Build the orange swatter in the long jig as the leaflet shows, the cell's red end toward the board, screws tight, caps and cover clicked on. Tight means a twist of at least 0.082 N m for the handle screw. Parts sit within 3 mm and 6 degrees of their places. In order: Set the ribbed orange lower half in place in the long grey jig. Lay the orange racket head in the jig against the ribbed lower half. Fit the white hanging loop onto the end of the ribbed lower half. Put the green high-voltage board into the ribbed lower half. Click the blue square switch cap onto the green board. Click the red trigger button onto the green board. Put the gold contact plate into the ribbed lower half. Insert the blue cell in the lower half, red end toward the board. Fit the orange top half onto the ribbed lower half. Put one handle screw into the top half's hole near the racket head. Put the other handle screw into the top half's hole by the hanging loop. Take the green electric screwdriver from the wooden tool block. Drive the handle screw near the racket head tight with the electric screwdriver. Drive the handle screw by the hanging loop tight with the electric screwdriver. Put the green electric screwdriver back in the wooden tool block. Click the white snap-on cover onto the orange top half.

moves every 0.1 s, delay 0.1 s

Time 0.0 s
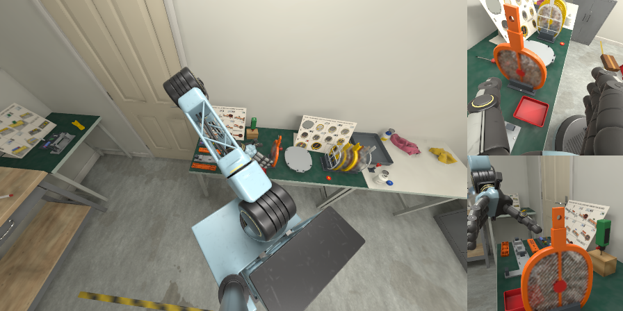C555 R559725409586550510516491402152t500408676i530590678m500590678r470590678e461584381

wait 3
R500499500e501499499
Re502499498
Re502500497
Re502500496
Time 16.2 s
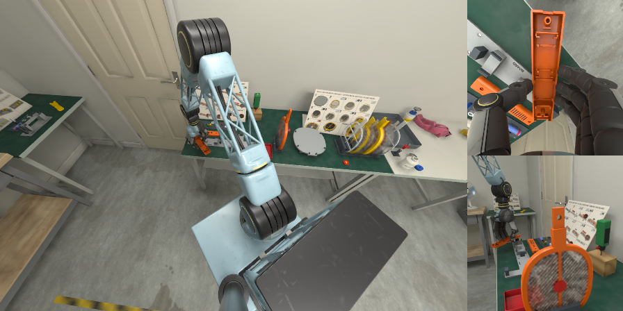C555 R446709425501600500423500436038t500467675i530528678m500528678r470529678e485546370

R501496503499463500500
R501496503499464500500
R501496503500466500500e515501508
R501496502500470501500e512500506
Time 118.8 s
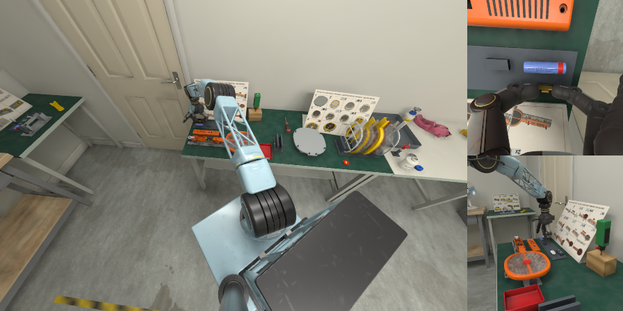C555 R437724492502600500401502511019t500479658i530625657m500521661r470625657e489606402

Rt500501498i500495504m500495497r500497503
Ri500493506r500494505
Rt500503499i500492506m500496499r500494505
Rt500503499i500492506m500495499r500494505
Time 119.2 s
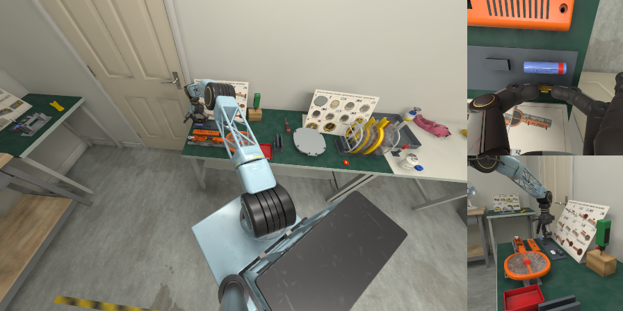C555 R437724492502600500401502511019t500478657i530619661m500520659r470620661e489606402

Ri500492506r500492506
Rt500504498i500492505m500493498r500492506
Rt500505498i500492505m500493497r500492505
Ri500492505r500493505
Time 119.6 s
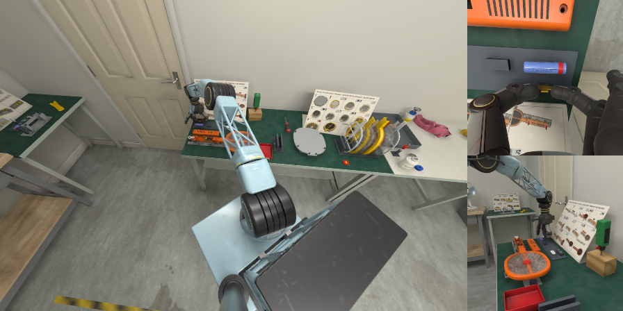C555 R437724492502600500401502511018t500478658i530609668m500519660r470612667e489606402

Ri500492505r500493504
Ri500492504r500494504
Ri500492504r500496502
Ri500494503r500497502
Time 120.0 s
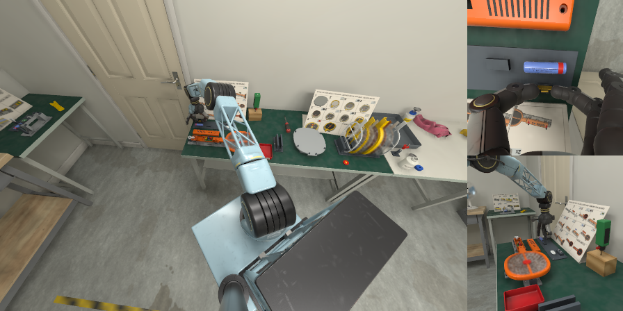C555 R437724492502600500401502511018t500478658i530599674m500519660r470604673e489606402

R500500500
R500496500
R500491500
R500479497501502501500r500501499
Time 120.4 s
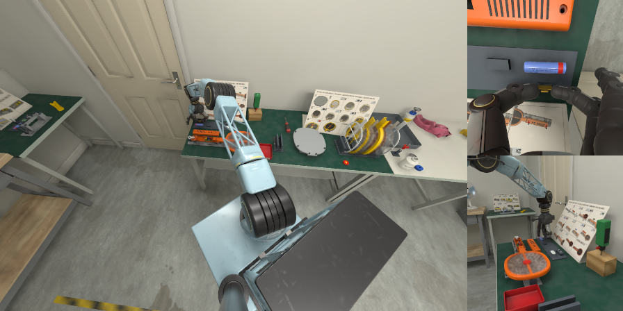C555 R437723492502600500401502511018t500478658i530595676m500519660r470601674e489606402

R500469494503505502500e512462495
R501462488507510504500r500500499e521446494
R501463483508514505500r500498501e527441489
R500466477508518506500r500496502e522441485
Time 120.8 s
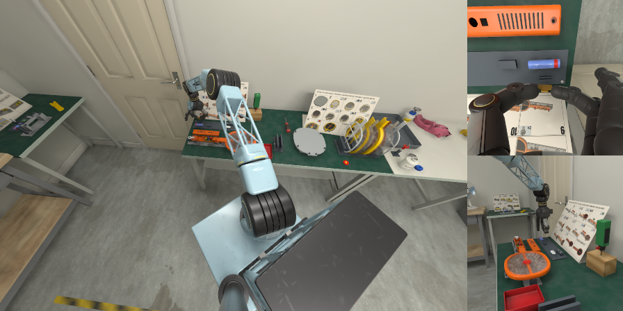C555 R437711489499600507402497521018t500478658i530595676m500519660r470601673e494592400

R498476469505525507500r500495502e508446479
R498487461502532507500
R499496458498535507500
R499500458496536507500r500498501
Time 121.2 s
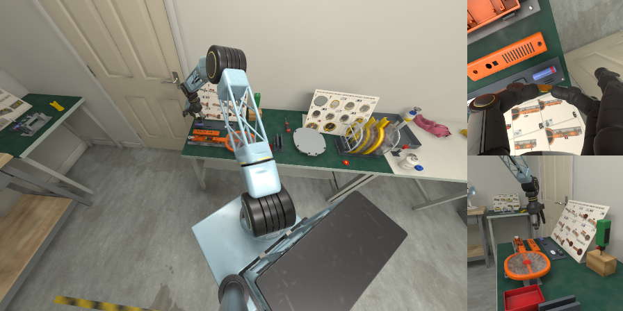C555 R436702476494599515418486556018t500478658i530595676m500519660r470596676e498569392

R500502459496536506500
R499502458496536506500
R498502458496536506500
R499504459494536504500
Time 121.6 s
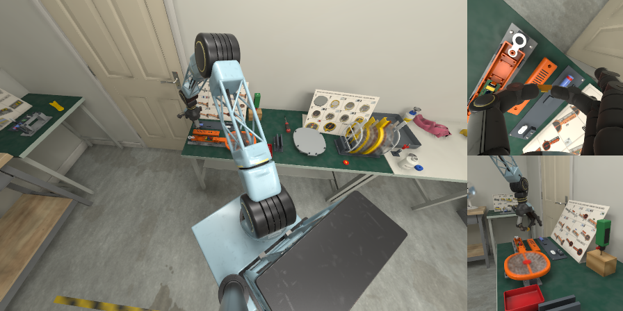C555 R436703459492599514459483590018t500478658i530595676m500519660r470594676e492557382

R499509462490534500500
R498515467487530497500
R499522478488521495500
R499523487491512495500
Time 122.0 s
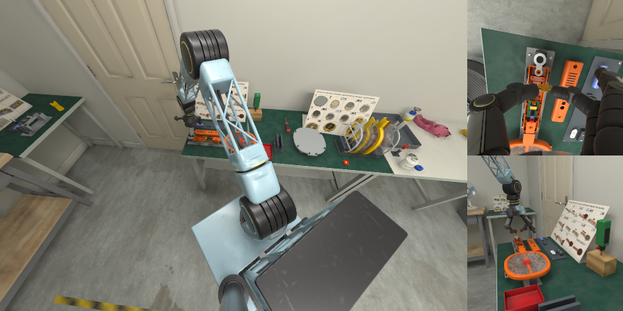C555 R435707444496600504504496600018t500478658i530595676m500519660r470594677e484553376

R499515494495505497500
hold
hold
hold
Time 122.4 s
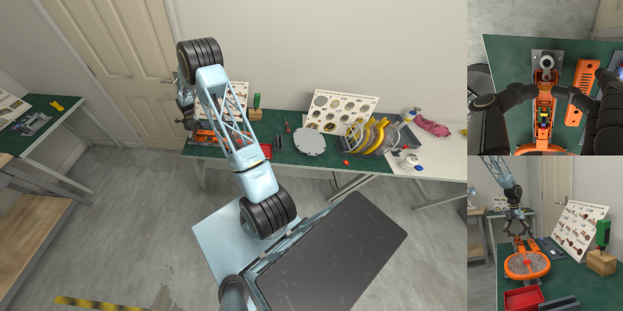C555 R435713441500600498511502599018t500478658i530595676m500519660r470594677e479559378

hold
R502502501
R503503502
R503503502
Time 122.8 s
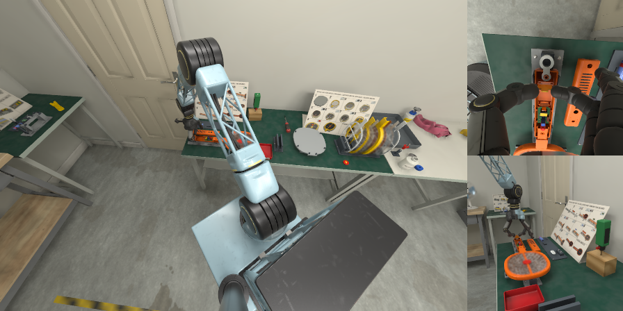C555 R436713441500600498511502599018t500478658i530595676m500519660r470594677e479559378

hold
hold
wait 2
R500500500500501500500
R499500499
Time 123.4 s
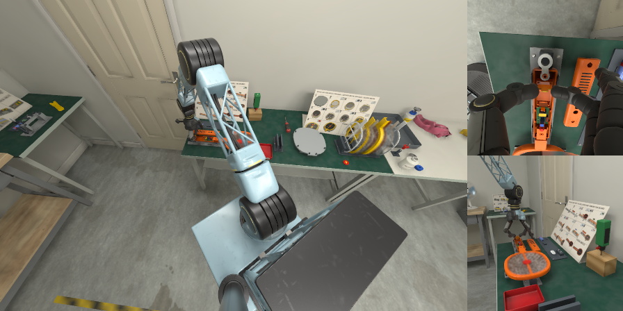C555 R436714442500600498511502599018t500478658i530595676m500519660r470594677e480559378

hold
hold
hold
R501501500
R501502500
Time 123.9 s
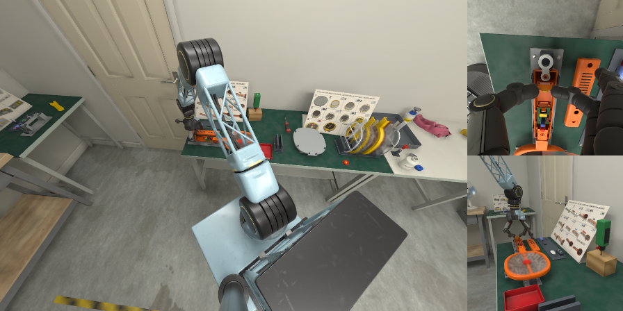C555 R436714441500600498512502599018t500478658i530595676m500519660r470594677e479559378

R501503500
R500502500
R499502500
R498501500
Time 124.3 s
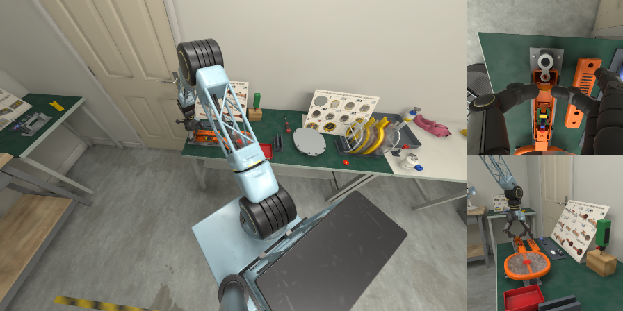C555 R436715441500600498512502599018t500478658i530595676m500519660r470594677e479560378

R498501500
hold
R500501500
R500502500
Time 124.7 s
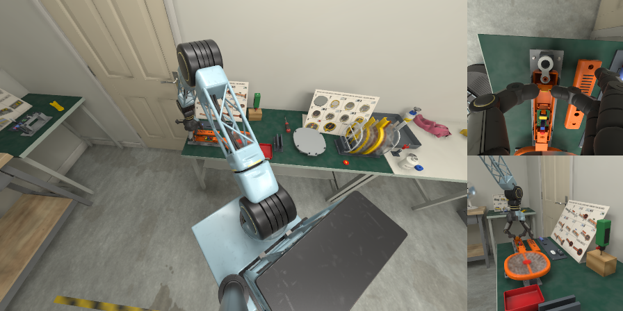C555 R435715442500600498512502599018t500478658i530595676m500519660r470594677e479560379

R500503500
R500502500
hold
hold
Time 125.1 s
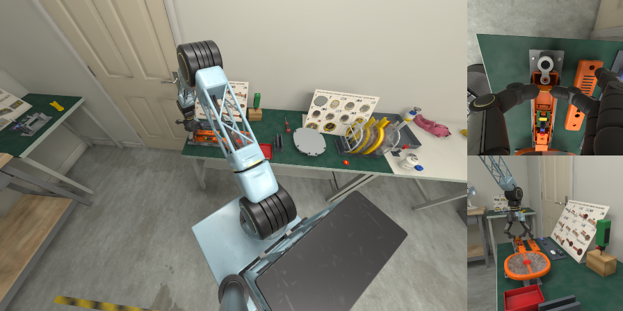C555 R435716442500600498512502599018t500478658i530595676m500519660r470594677e479561379

hold
R501502500
R502505500t500506497m500494498
hold
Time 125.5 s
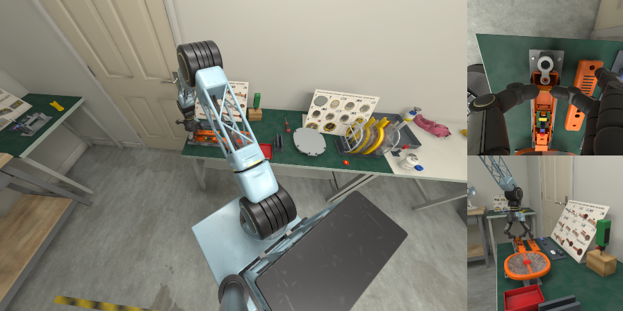C555 R435717442500600498511502599018t500478658i530595676m500519660r470594677e478561379

hold
hold
hold
Rt500502499m500496499
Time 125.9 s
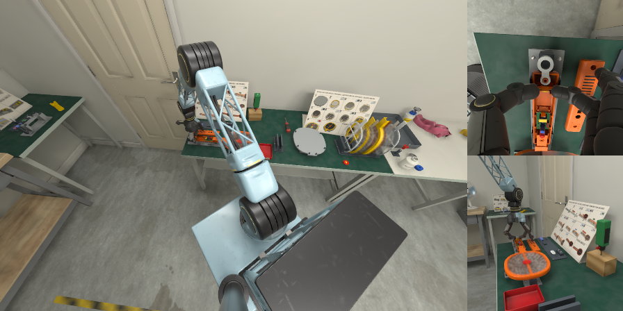C555 R436717442500600498512502599018t500479658i530595676m500520660r470594677e478562379

Rt500499500m500499500
Rm500501500
Rt500499500
Rt500498500m500502500
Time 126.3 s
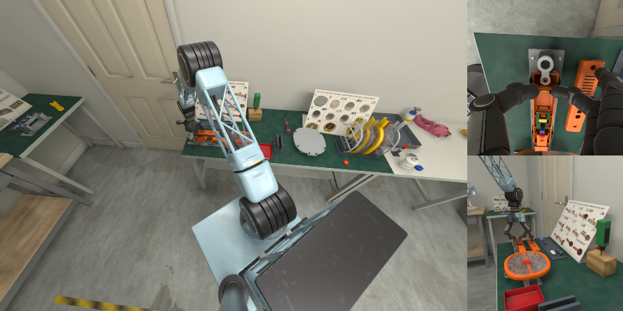C555 R436717442500600498512502599019t500478658i530595676m500520660r470594677e478562379

Rm500503500
Rt500498500m500503500
Rm500503500
hold
Rm500502501
R500495500m500500501e506497501
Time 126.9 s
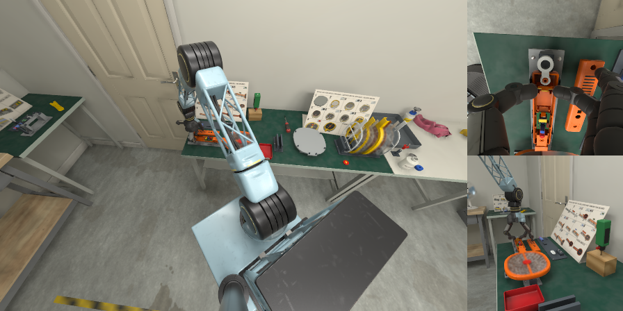C555 R436717442500600498512502599024t500476658i530595676m500523660r470594677e478562379

R500487500e507492498
R500482500500500501500i500510495m500499500r500510495e506488495
R500483499i500519490r500519490e504489494
R500488499i500519489r500523486e503493496
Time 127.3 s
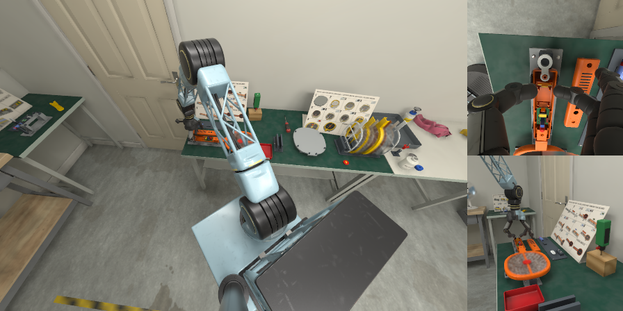C555 R436713442500600498511502599025t500476658i530597675m500524661r470597676e480559378

Ri500514490r500515490e501497498
R500498500r500509493
Ri500506495r500507494
Rr500505495
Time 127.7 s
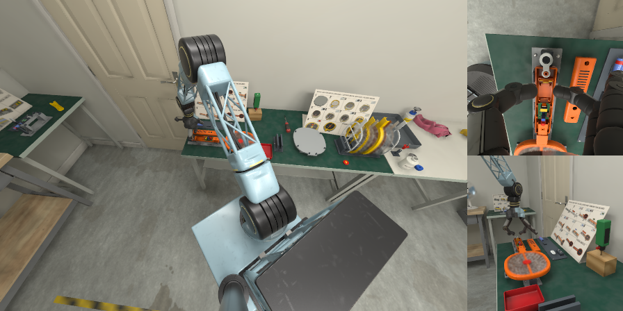C555 R436710441499600498511502599025t500475658i530614666m500523661r470619662e481557377

hold
Ri500505496r500503497
R500500503500494500500i500508493m500499499r500504496
R500501508499484500500t500502499i500506495m500496498r500503497
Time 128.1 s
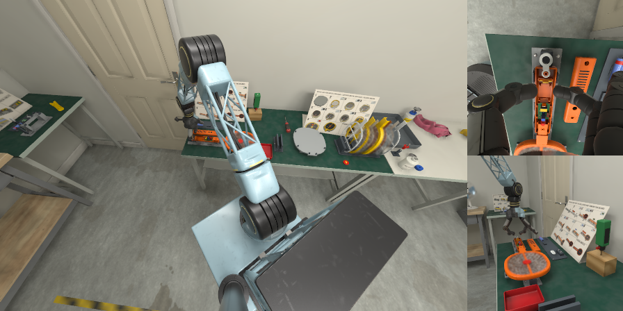C555 R436710441499600498511502599025t500475658i530617663m500523661r470620661e481557377

R500502513499474501500t500501500i500505495m500498500r500504496
R500502515498468501500i500503497m500499500
R500501516498465502500t500502499i500500499m500497498r500503497
R500502516498464502500t500499500i500503497m500499500r500505495
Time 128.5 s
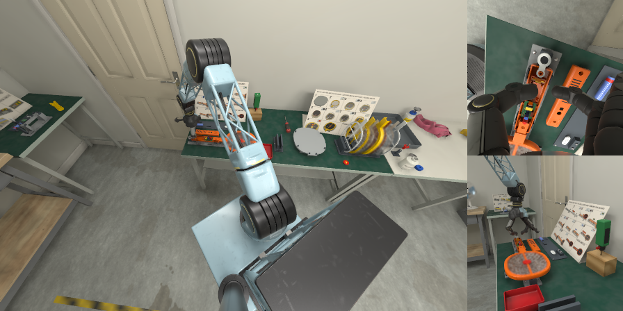C555 R436710446499600496479503598021t500476658i530621660m500521660r470619662e486560382

R501502517499464502500t500501500i500503497m500498500r500505496
R500502517499465502500t500503499i500501499m500495499r500502498
R500501517499465503500t500500501i500505495m500500501r500506495
R500502517498465503500t500500501i500505496m500502501
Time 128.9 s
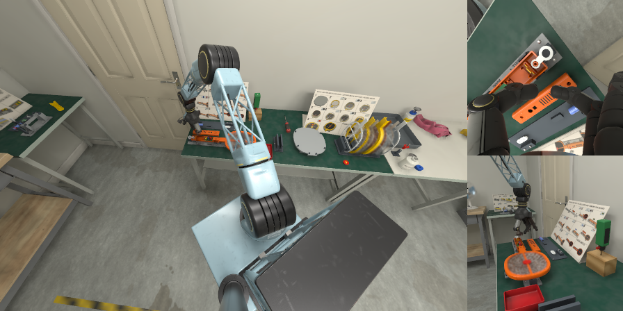C555 R436711453499600494433504574017t500477657i530619662m500518659r470620661e493567389

R500502517498464503500i500505496r500505496e519522517
R500502516499464503500i500505496r500503497
R500502517499465504500i500504496
R500501517499465504500
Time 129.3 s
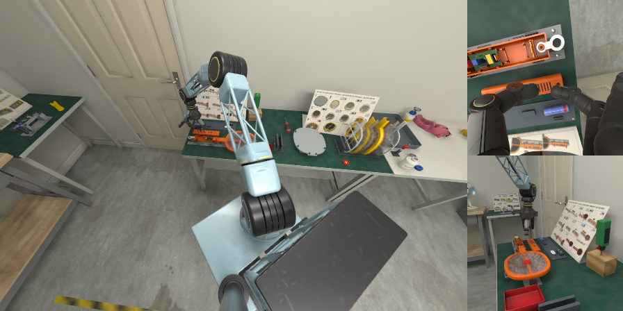C555 R436712459499600491405502531019t500477658i530622660m500520660r470623658e500576396

R500502517499465504500i500503497
R500502516498465504500i500505496
R500502517498465505500
R500503517499465505500i500502498
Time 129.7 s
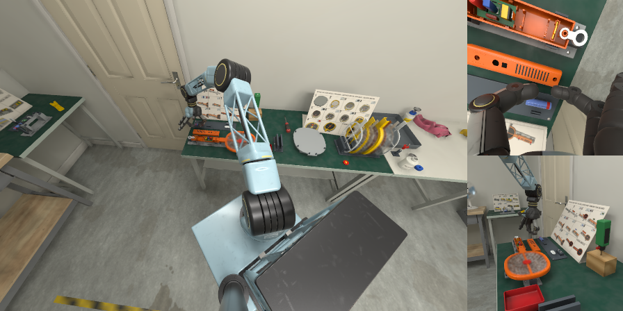C555 R436712466499599488402497481019t500477658i530622659m500520660r470625657e504586401

R500503517499465505500
R500502516499465505500
R500502517499465506500
R500502517499465506500
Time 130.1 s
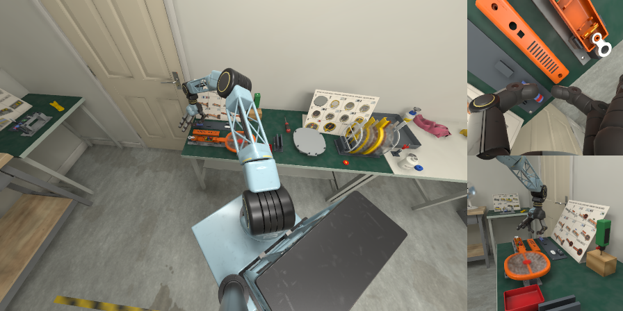C555 R436713473499599485424489435019t500477658i530625657m500520660r470625657e505597405

R500502516499465506500
R499502516499465506500
R500506514500469506500
R500512510500477504500
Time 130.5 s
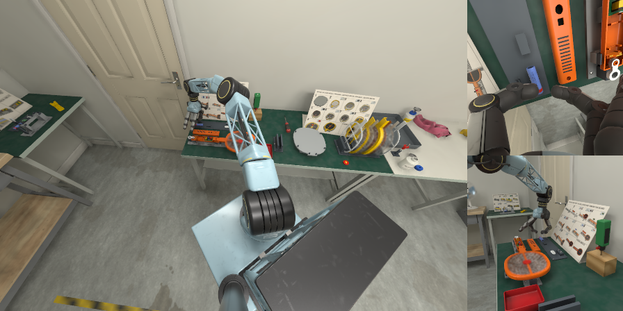C555 R436714480498598482467482407019t500477658i530625657m500520660r470625657e504608407

R500514506500487502500
hold
hold
R501499500501500500500
